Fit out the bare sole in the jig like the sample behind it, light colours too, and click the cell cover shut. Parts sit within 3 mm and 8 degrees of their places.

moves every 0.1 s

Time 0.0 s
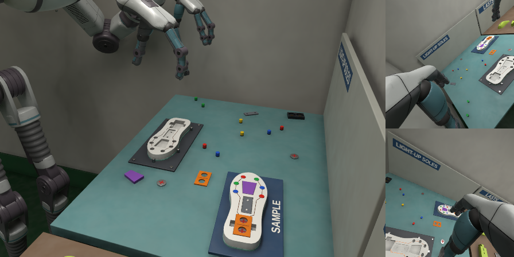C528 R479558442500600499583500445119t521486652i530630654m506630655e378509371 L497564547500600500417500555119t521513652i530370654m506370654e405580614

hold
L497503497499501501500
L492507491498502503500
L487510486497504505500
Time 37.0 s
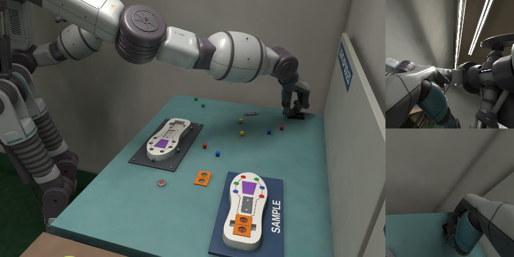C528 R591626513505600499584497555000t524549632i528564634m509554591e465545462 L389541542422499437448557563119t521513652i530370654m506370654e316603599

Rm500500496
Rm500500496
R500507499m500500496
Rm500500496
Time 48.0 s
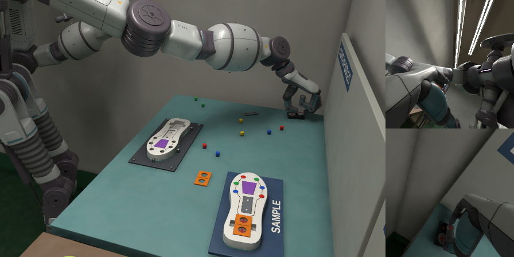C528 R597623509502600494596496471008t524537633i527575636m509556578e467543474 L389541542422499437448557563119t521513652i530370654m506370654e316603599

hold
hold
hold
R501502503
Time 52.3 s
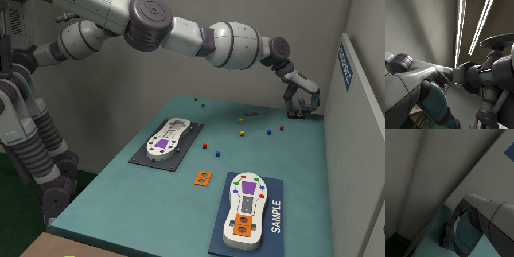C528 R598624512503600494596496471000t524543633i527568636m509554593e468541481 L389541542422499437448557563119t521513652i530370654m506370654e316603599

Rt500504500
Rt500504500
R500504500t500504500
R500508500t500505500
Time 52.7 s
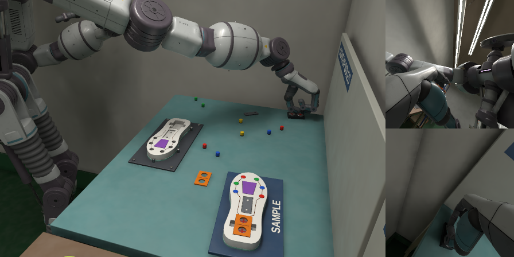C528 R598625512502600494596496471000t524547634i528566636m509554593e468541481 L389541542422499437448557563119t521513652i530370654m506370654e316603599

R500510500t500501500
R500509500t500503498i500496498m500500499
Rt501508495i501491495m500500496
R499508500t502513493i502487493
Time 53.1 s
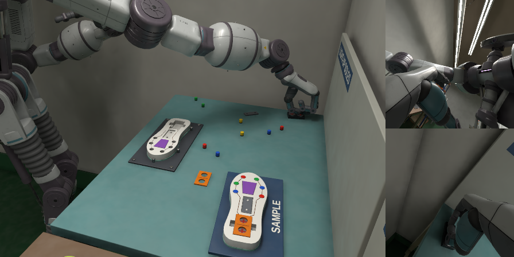C528 R598626513503600494596495471000t524549632i528564634m509555590e468540484 L389541542422499437448557563119t521513652i530370654m506370654e316603599

Rm500500496
Rm500500496
Rm500500496
Rm500500496
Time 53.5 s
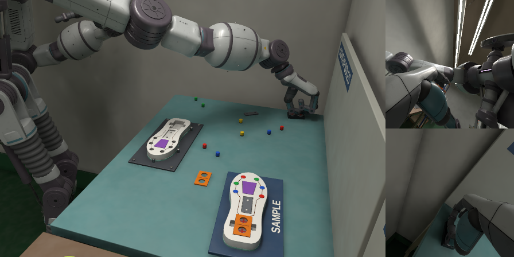C528 R598627512503600494596496471000t524550632i530563633m509555585e468541484 L389541542422499437447557563119t521513652i530370654m506370654e316603599

R500505500m500500496
R500499500m500500496
R499492500501500500500m500500496
R498482498503500500500t502512494
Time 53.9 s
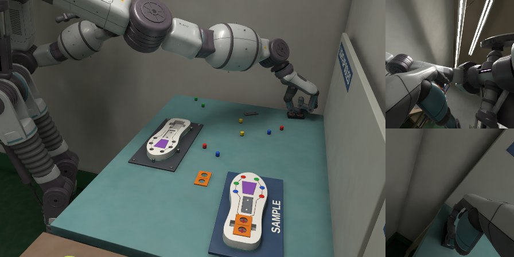C528 R598625513503600495596496471000t524550632i530563634m509555580e467542481 L389541542422499437447557563119t521513652i530370654m506370654e316603599

R496474496506500499500m500501498
R489480494507500499500i500490494
R483492492506501500500m500501499
R483501493505501500500
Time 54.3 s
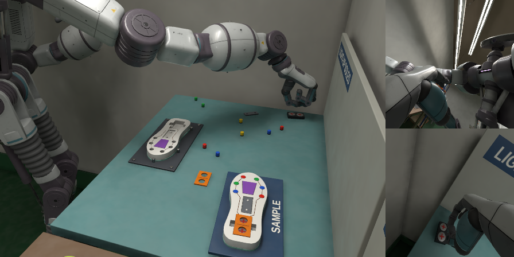C528 R593618511504600503595497470000t524550632i530563634m509556579e464547465 L389541542422499437447557563119t521513652i530370654m506370654e316603599

R487503495504500500500e492510475
R492505497
Rt502508496i500494496m500501497
R499501501t501504498i500498499
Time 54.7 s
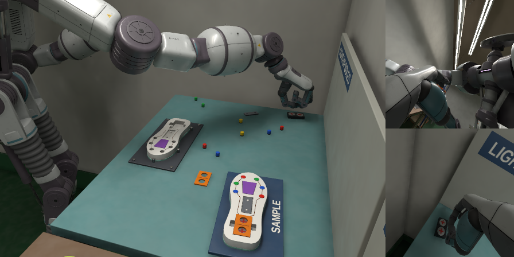C528 R590619510504600506595498470000t523549632i529563634m509556577e462550458 L389541542422499437448557563119t521513652i530370654m506370654e316603599

Rt500499500i499502501m500501497
Rm500499502
Ri500501500m500498505
R500502499m500498507
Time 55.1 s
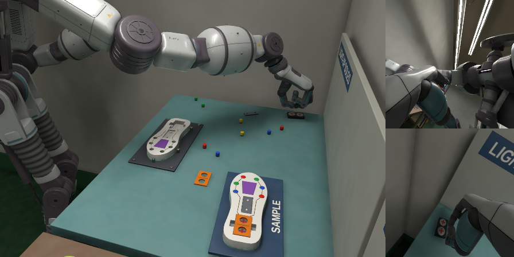C528 R590619510504600506595498470000t523548633i528565635m509555579e462550458 L389541542422499437448557563119t521513652i530370654m506370654e316603599

Rm500499506
R499502500t502505497i501495497m500500504
Rt502510494i502490494m500500501
Rt502511494m500500497
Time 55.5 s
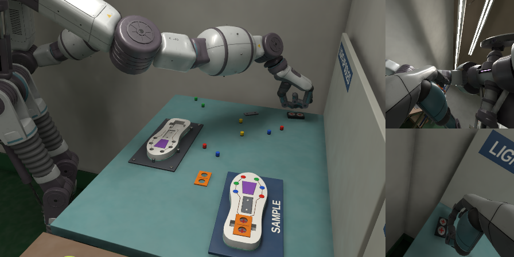C528 R590619510504600506595498470000t524550631i532563633m509555584e462550458 L389541542422499437448557563119t521513652i530370654m506370654e316603599

Rt501505498i499495498
R502501501t500500501i496501501m500500496
R504503504t500498501i496503502m500501497
R507506507t500498500m500501500
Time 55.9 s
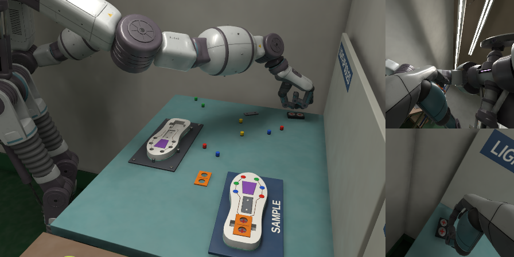C528 R591620510504600506595498470000t523548632i529565635m509555579e462550460 L389541542422499437448557563119t521513652i530370654m506370654e316603599

R508510508i500501500m500500503
R507512507t501502499i501498499m500499505
R504513504t501508496i501493495
R501512501t502512494i501489493m499500500
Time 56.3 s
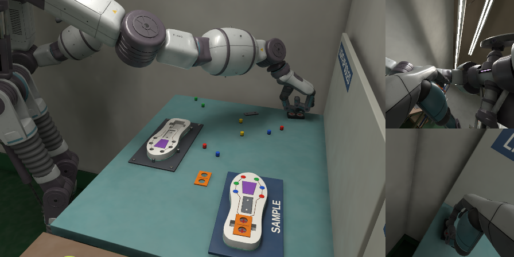C528 R594625513504600506595498470000t523550631i530564634m509554584e464548467 L389541542422499437448557563119t521513652i530370654m506370654e316603599

R500509500t502509495i501492495m500500496
R500506500t501503498i500497498
Rt501499500i500501500m501500496
Rt500497501i498503501m500501498
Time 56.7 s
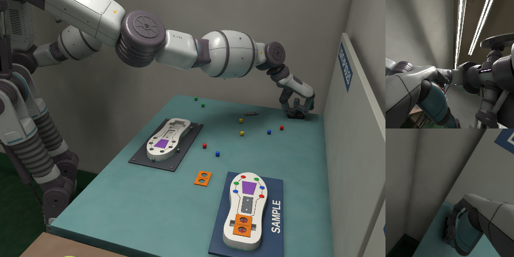C528 R594627513504600506595498470000t523549631i530565634m509555579e464549469 L389541542422499437448557563119t521513652i530370654m506370654e316603599

Rt500497501i499503501m500501501
Rm500500504
Rt501502500i500498500m500499505
Rt501508497i501492496
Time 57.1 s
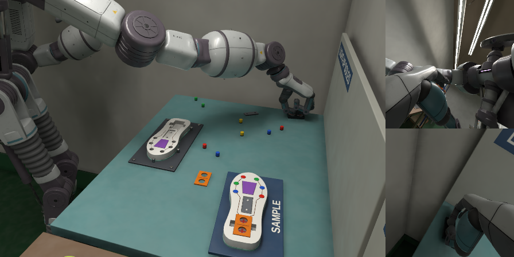C528 R594627513504600506595498470000t524548631i529566634m509555583e464549469 L389541542422499437448557563119t521513652i530370654m506370654e316603599

R497501498t502513494i501487493m499500500
R494501496t502509496i501491495m500500497
R491501493t501504498i500496498
R489502492t502508496i500493496m500500496
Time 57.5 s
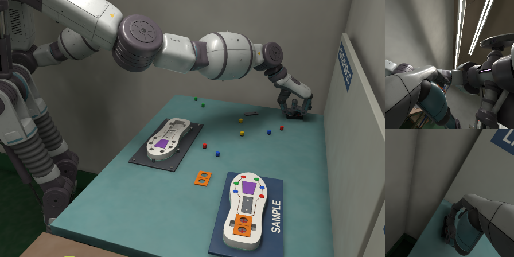C528 R592627512504600506595498470000t524550631i532563634m509555581e462551465 L389541542422499437447557563119t521513652i530370654m506370654e316603599

R488502491t502510495i499491495m500501497
R487502491i500490494
R488503491t502511495
R488503492i497491495
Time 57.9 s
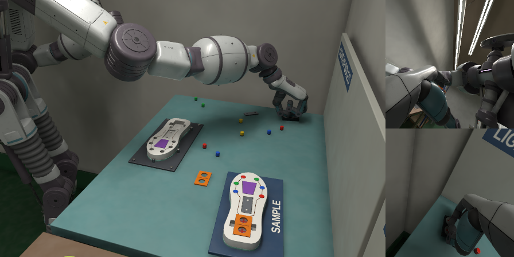C528 R586627508505600506595497470000t522551631i528563633m509556578e459555457 L389541542422499437447557563119t521513652i530370654m506370654e316603599

R490503493
R492503494i502489494
R495502496t503511495
hold
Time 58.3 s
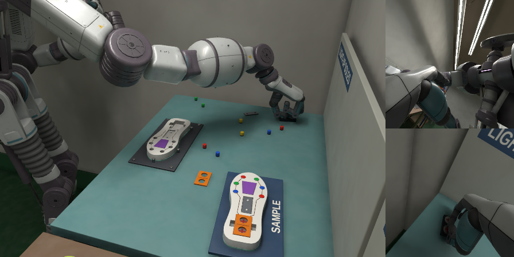C528 R583627506504600506595498470000t522551631i529563634m509556578e457557452 L389541542422499437447557563119t521513652i530370654m506370654e316603599

hold
hold
R501497501500499500500i502489494
R501493501500498501500t504504498i501497497m500500503
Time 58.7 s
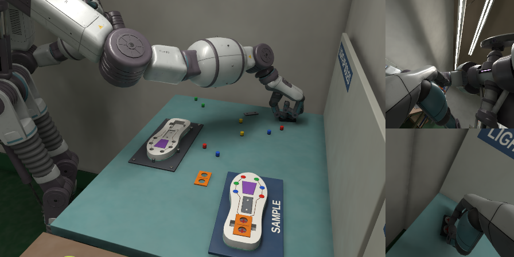C528 R583626506504600506596498471000t522551631i529563634m509556578e456557451 L389541542422499437447557563119t521513652i530370654m506370654e316603599

R501491501499494501500t503489502i498514501m500498508
R501492500499490500500t501477502i496526501m500500510
R500497500498487500500t501476503i496526501m500501509
R500498500497485501500t501483502m500500508
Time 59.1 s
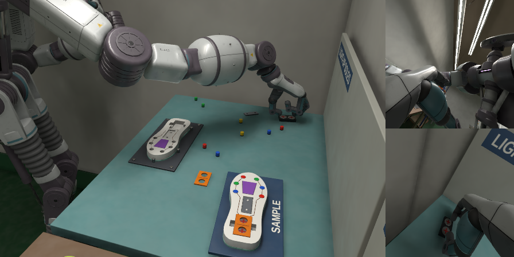C528 R583624506503600504599498485022t523529634i525589635m509555589e457555449 L389541542422499437448557563119t521513652i530370654m506370654e316603599

R501497501497483501500t501493500
R500498500497483500500
R499499500498483500500
R500497500498483500500
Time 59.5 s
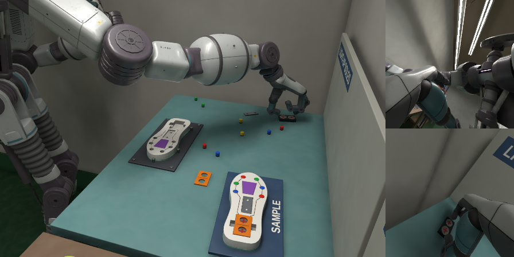C528 R583623506502600500599498510027t524525634i525592635m509554593e458553446 L389541542422499437447557563119t521513652i530370654m506370654e316603599

R501496500497483500500
R500497501497483499500e504491493
R500498501497483499500
R500498500498484499500
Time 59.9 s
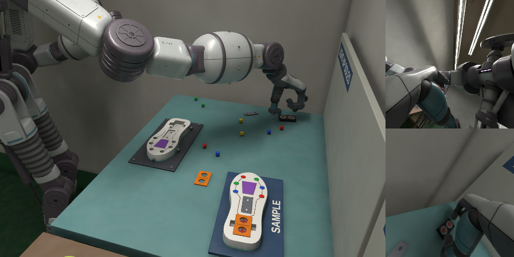C528 R583621506503600495594498534027t524525634i525592635m509554593e459550443 L389541542422499437447557563119t521513652i530370654m506370654e316603599

R500497500498484499500
R499497500498483499500
R499497500497483499500
R500498500497483499500
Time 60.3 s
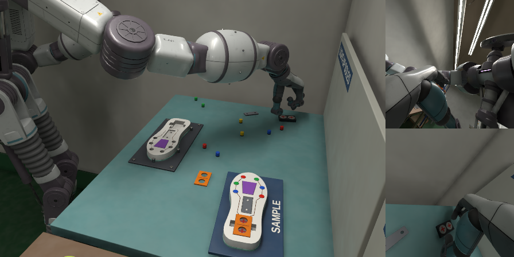C528 R583620506507599492583499555027t524525634i525592635m509554593e460547442 L389541542422499437448557563119t521513652i530370654m506370654e316603599

R500498500498483499500
R500497500498484498500
R500498499498484498500
R499498500498483498500
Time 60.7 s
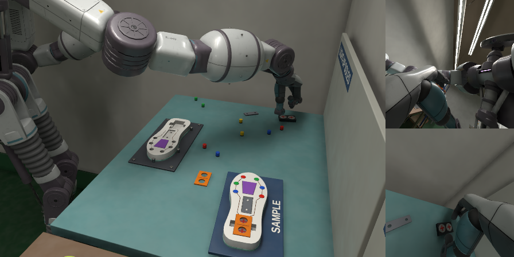C528 R583619506511599491568499574027t524525634i525592635m509554593e461546442 L389541542422499437448557563119t521513652i530370654m506370654e316603599

R500497500498483498500
R500498499498483498500
R500498499498483498500
R500499498498483497500
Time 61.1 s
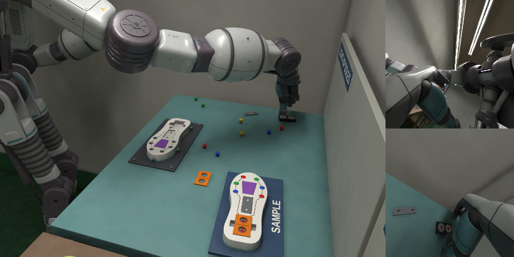C528 R584618505517598492547499588027t524525634i525592635m509554593e462545445 L389541542422499437448557563119t521513652i530370654m506370654e316603599

R501500498499484497500
R501500498499484497500
R501501498499483497500
R502501498498484497500
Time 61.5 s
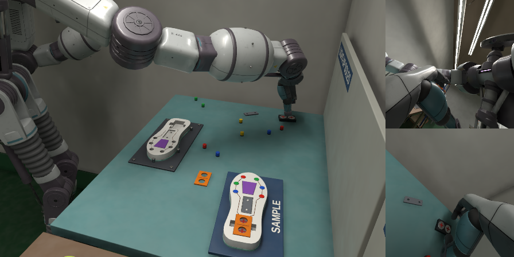C528 R584618505523597496525499597027t524525634i525592635m509554593e464544448 L389541542422499437448557563119t521513652i530370654m506370654e316603599

R502502498499486498500
R501502499499488498500
R501502498499491499500
R502502499499494499500
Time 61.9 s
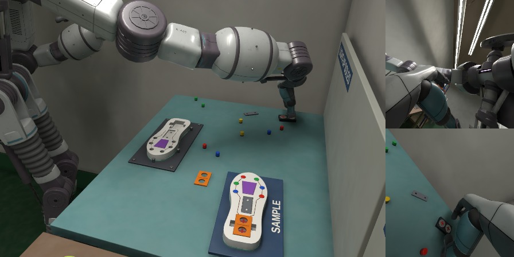C528 R585619504526597498509499600027t524525634i525592635m509554593e467541454 L389541542422499437448557563119t521513652i530370654m506370654e316603599

hold
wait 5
R500500500
hold
R500499499
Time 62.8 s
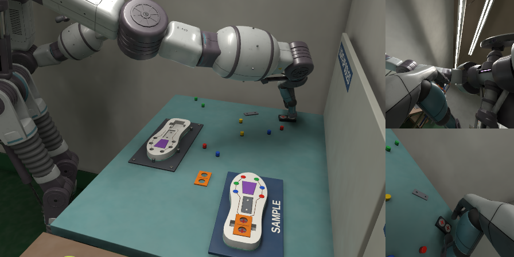C528 R585619504526596498508500600027t524525634i525592635m509554593e467540456 L389541542422499437448557563119t521513652i530370654m506370654e316603599

hold
hold
hold
R501503504
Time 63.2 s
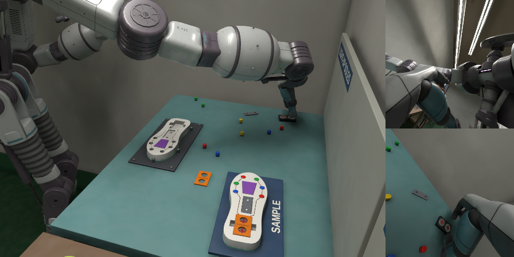C528 R585619504526596498508500600027t524525634i525592635m509554593e467540456 L389541542422499437448557563119t521513652i530370654m506370654e316603599

R501505507
R502509510500499500500
R502511508500499500500
R502512506
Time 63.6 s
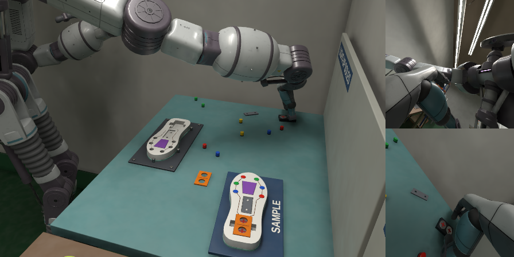C528 R586623507526597499507499600027t524525634i525592635m509554593e469539463 L389541542422499437448557563119t521513652i530370654m506370654e316603599

R501512502t500502500i500498500
R500510501t500501500i500499500
R500508500t500504499i500497499m500500498
Rt500501500i500498500m500501500
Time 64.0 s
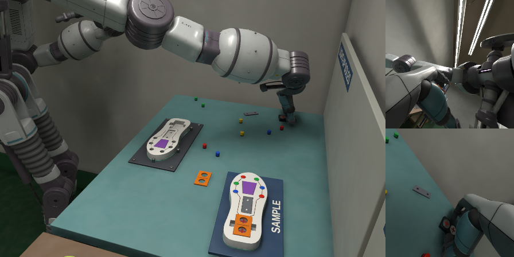C528 R586627508526597499507499600024t524528633i525590634m509554592e470537469 L389541542422499437448557563119t521513652i530370654m506370654e316603599

Rt500502499m500500499
Rt499500500m500500501
Rt500501500i500498500
Rt500504499i501496499m500500497
Rt500502500i500498500m500500501
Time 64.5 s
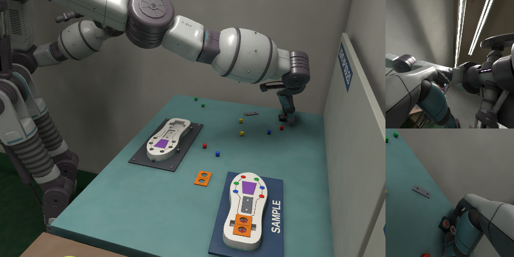C528 R586627508526597499507499600020t524530633i525586634m509554591e470536470 L389541542422499437447557563119t521513652i530370654m506370654e316603599

Rt500504500i500496500m500500501
Ri500496501
hold
Rt500502500i501496500
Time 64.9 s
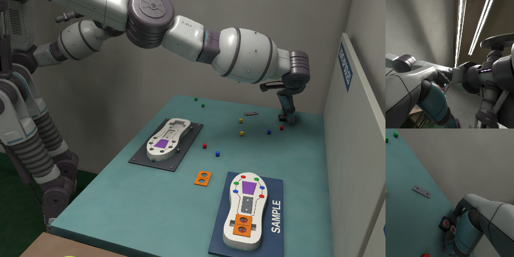C528 R586627508526597499507500600015t524533633i526583635m509554593e470536470 L389541542422499437448557563119t521513652i530370654m506370654e316603599

Rt500502500i501495500
Rt500499500i500499500
Rt500503498i500496498m500500497
Rt501506497i501494496m500499496
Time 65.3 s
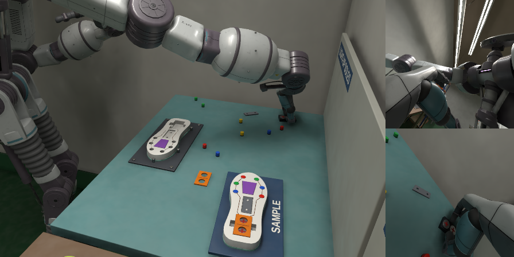C528 R586627508526597499507500600015t524533633i526581635m509554592e470536470 L389541542422499437447557563119t521513652i530370654m506370654e316603599

Rt501508498i501493497
Rt501508498i502491497m500500496
Rm500500496
Rt501508497m500500496
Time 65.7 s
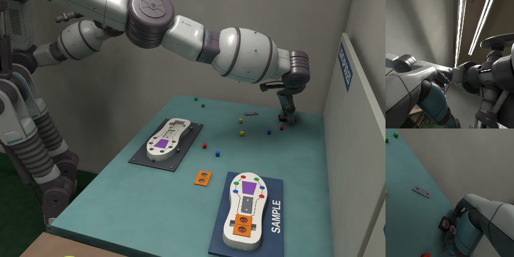C528 R586626508526597499507500600014t524533633i526581636m509554586e470536470 L389541542422499437448557563119t521513652i530370654m506370654e316603599

Rm500500496
hold
R500500500m500500496
R500493500500501500500
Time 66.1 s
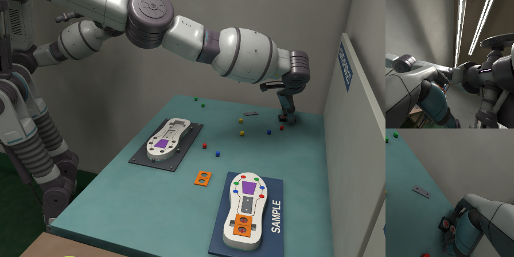C528 R586626508526597498507500600014t524533634i527581636m509554582e470536470 L389541542422499437447557563119t521513652i530370654m506370654e316603599

R500485499501504500500m500501497
R497478498501507500500e488514452
R491475497501509500500
R483476497502512499500m500501498
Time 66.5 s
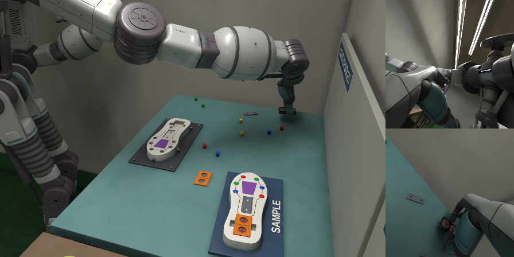C528 R584617507526596496518500598015t525533634i527581636m509555580e466542453 L389541542422499437447557563119t521513652i530370654m506370654e316603599

R476480495502514499500
R470487493502516500500
R466491492503517499500
R463497492503517499500
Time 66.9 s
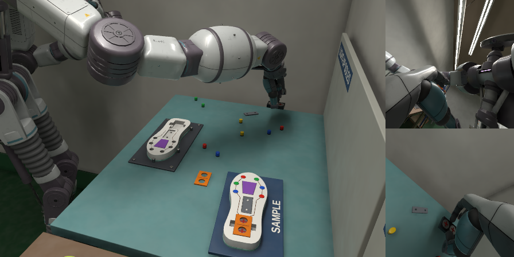C528 R571612504526596492541497591015t525533634i527581636m509556578e456547429 L389541542422499437447557563119t521513652i530370654m506370654e316603599

R462499492502517499500
R462499492502518499500
R462501492502518499500
R462501492502518499500
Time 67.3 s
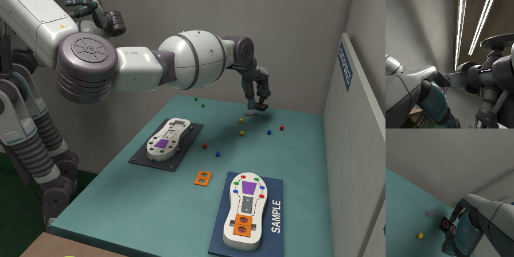C528 R556612500526596487562494578015t525533634i527581636m509556578e443551413 L389541542422499437447557563119t521513652i530370654m506370654e316603599

R464500491501518499500e474511478
R464500491501518499500
R464501491501518499500
R463502492501517499500
